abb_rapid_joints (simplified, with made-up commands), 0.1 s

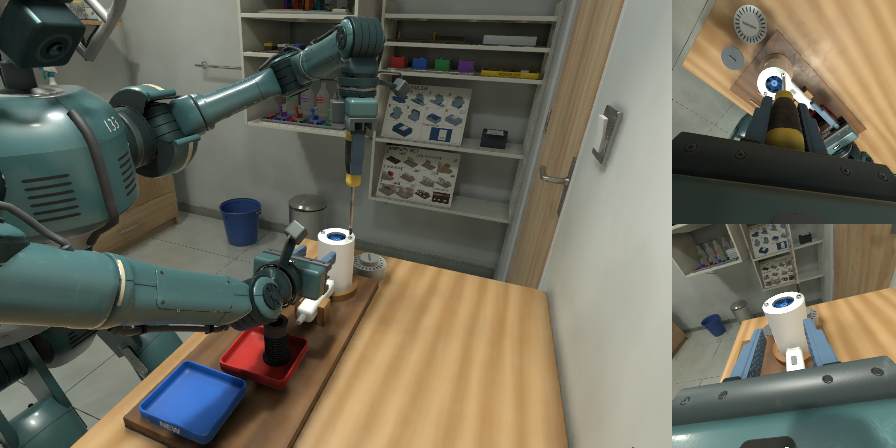R joints 98 14 -125 92 -120 -28 32, 439 158 155, -1 98 -17, 100 1 -1, 46. L joints 120 49 -98 91 110 -103 -105, 467 260 297, 1 -1 -100, 52 -86 1, 29. Torso joints 364. Base. Camera 691 -402 508, -32 84 -43, 93 37 3
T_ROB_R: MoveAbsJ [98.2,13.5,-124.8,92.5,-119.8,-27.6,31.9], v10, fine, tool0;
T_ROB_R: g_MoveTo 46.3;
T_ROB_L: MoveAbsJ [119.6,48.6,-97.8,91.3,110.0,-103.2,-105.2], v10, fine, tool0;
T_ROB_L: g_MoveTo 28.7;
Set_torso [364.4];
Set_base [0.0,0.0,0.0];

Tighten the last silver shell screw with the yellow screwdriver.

T_ROB_L: MoveAbsJ [122.1,48.4,-101.3,91.4,111.6,-101.6,-75.2], v150, fine, tool0;
T_ROB_L: g_MoveTo 18.4;
Set_base [-0.1,-0.1,0.0];
